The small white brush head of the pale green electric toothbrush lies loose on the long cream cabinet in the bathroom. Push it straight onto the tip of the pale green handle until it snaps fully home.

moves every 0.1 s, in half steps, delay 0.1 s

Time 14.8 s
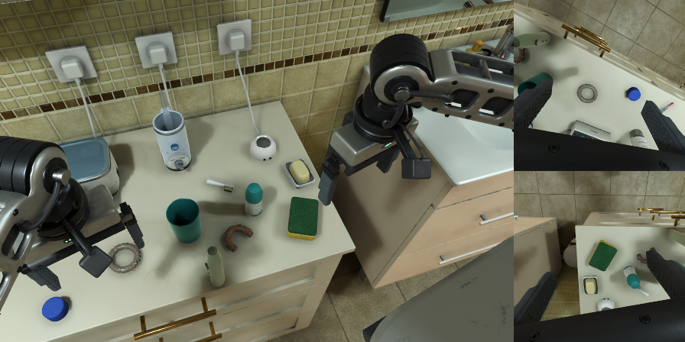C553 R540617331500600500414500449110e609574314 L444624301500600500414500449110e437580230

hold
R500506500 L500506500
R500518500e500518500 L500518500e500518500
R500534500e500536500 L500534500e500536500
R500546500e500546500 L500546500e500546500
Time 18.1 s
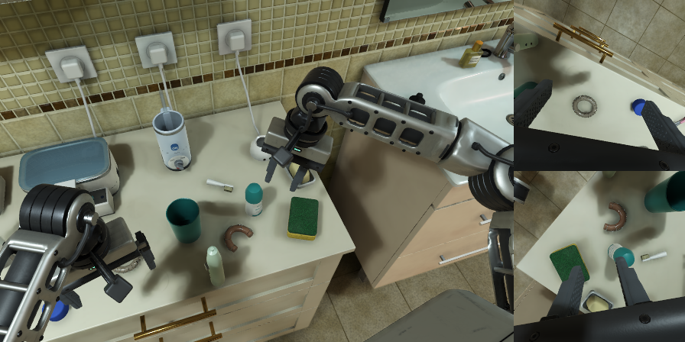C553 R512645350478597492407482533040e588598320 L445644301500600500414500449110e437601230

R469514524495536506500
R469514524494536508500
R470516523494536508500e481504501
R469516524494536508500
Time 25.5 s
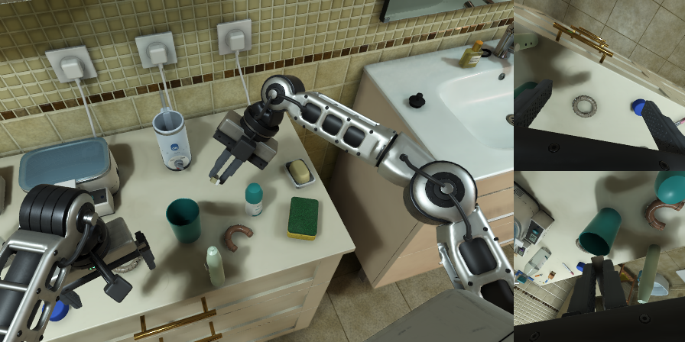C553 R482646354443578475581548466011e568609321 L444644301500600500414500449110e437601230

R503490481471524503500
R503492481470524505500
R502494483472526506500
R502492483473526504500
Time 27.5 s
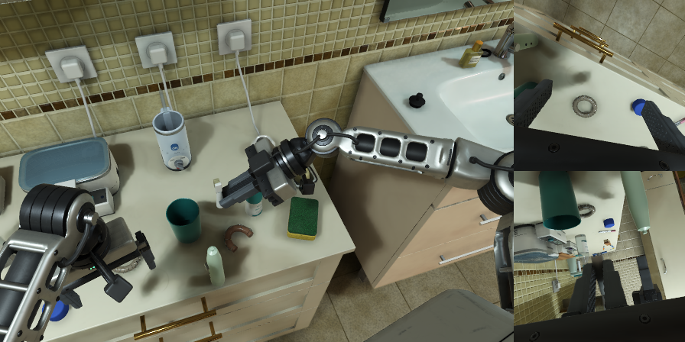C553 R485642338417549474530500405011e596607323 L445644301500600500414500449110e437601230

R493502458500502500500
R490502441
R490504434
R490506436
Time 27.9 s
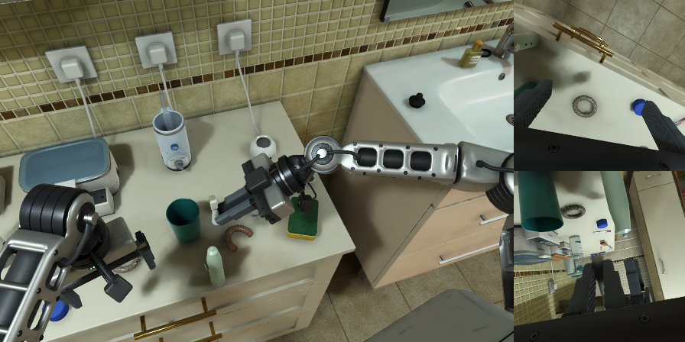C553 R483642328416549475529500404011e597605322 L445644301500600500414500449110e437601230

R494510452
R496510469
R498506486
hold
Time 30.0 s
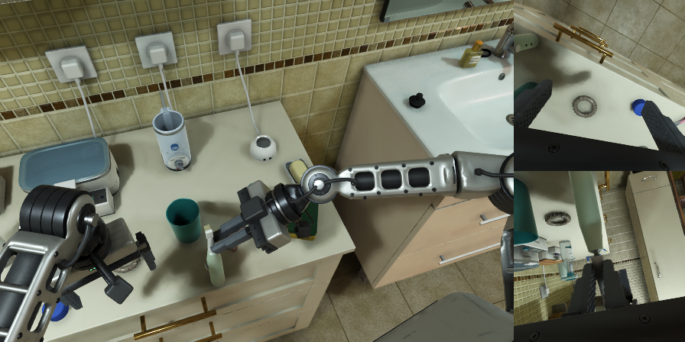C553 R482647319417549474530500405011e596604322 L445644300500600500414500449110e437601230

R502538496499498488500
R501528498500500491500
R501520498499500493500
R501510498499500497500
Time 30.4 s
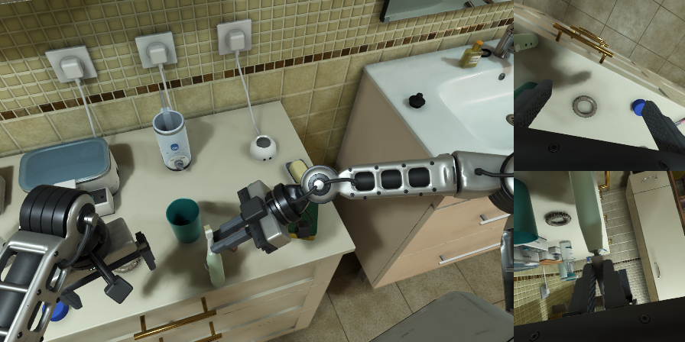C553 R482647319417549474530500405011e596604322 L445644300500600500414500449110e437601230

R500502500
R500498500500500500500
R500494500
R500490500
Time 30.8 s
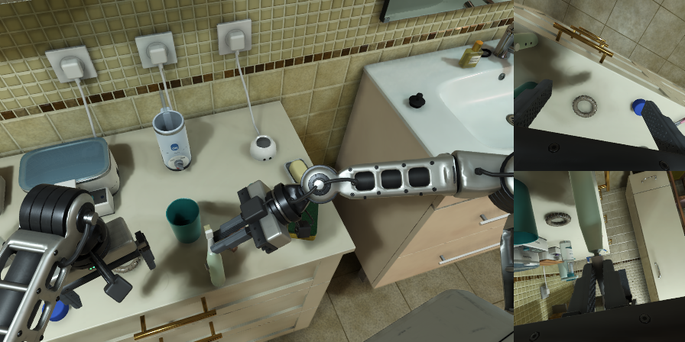C553 R482647319417549474530500405011e597603322 L444644301500600500414500449110e437601230

R500490500
R500492500
hold
hold
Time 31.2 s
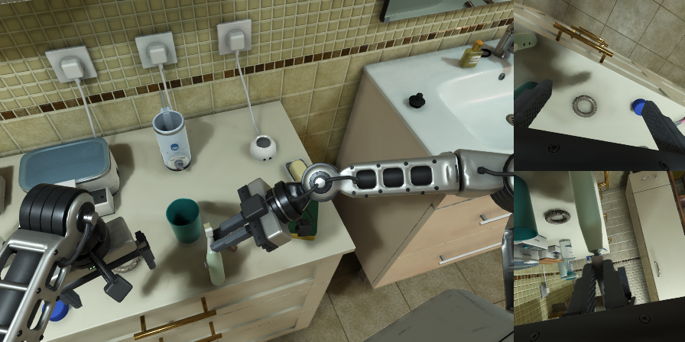C553 R482646319417549474530500405011e597603321 L445644301500600500414500449110e437601230

hold
R500506500
R500510500
R500512500
R500508500
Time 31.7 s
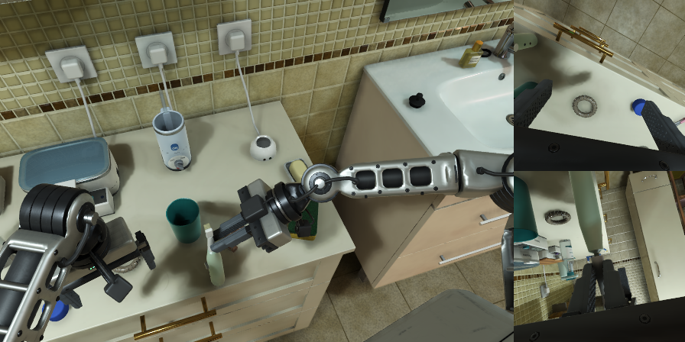C553 R482647319417549474530500405011e597603322 L445644301500600500414500449110e437601230

R500504500
hold
hold
R500504500500500500539
hold
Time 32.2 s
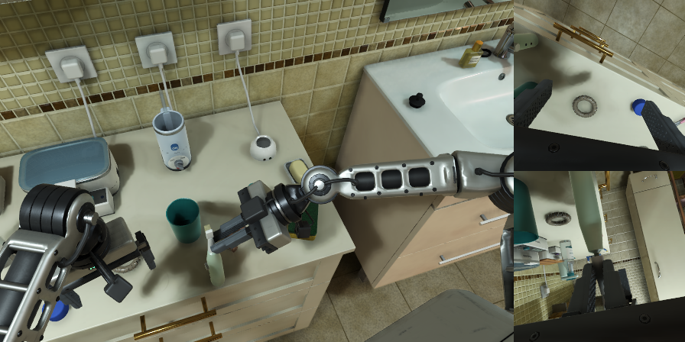C553 R482647319416548474530500405011e597604322 L445644301500600500414500449110e437601230

hold
hold
R504498502
R512496504
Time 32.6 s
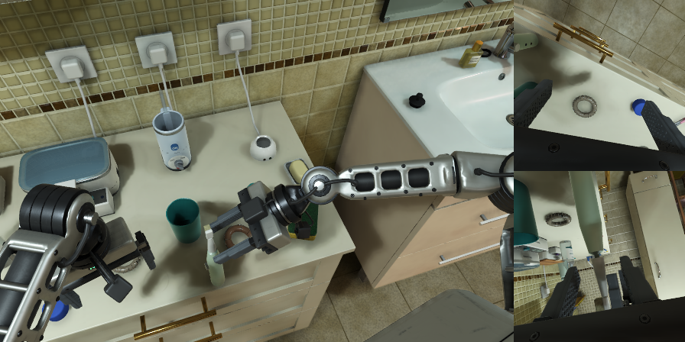C553 R482648319416549474530500405050e597604322 L445644301500600500414500449110e437601230

R526494507
R539492511
R551486515
R562480519
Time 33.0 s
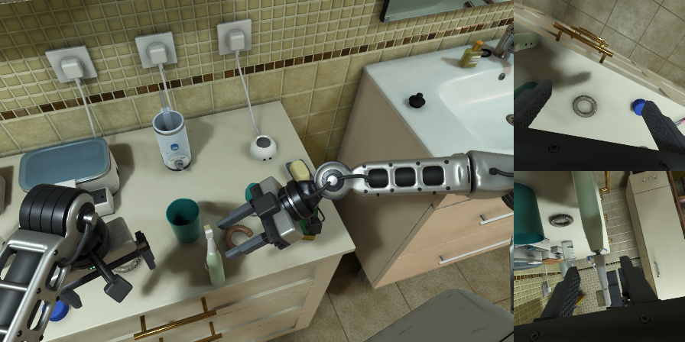C553 R488646321416548474530500404050e602604321 L445644301500600500414500449110e437601230

R562478519
R552478516
R539480511
R525484509
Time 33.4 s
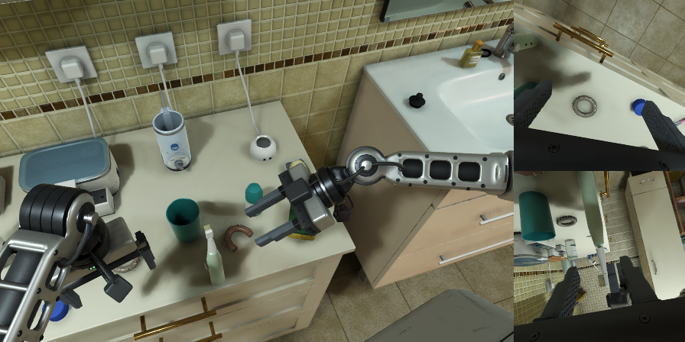C553 R500642325416548474530500404050e614604318 L445644301500600500414500449110e437601230

R513490505
R505496503
hold
hold
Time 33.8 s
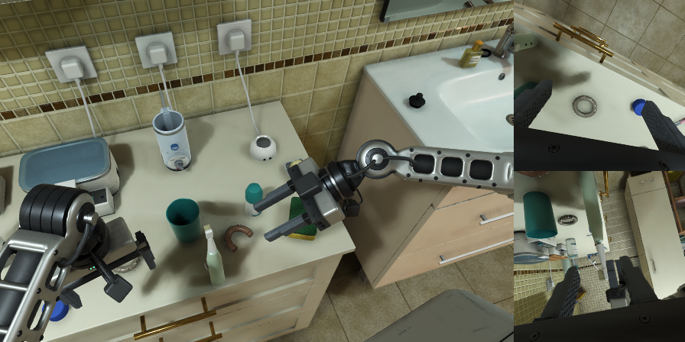C553 R503640325416549474530500405050e617604317 L445644301500600500414500449110e437601230

hold
hold
hold
hold
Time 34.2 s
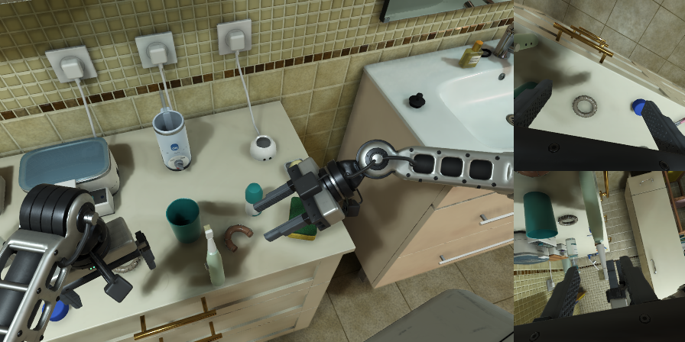C553 R503640325416549474530500405050e617604317 L445644301500600500414500449110e437601230

hold
hold
hold
hold
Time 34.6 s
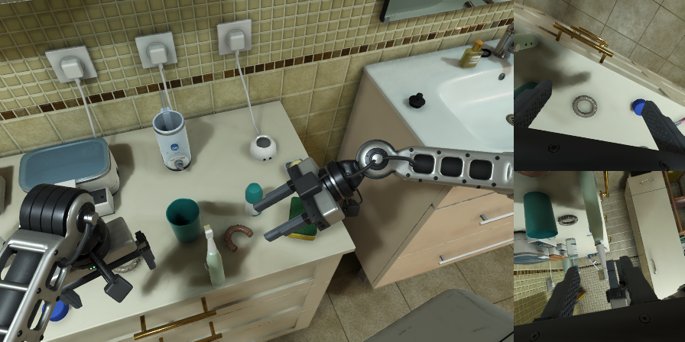C553 R503640325416549474530500405050e617604317 L445644301500600500414500449110e437601230

done
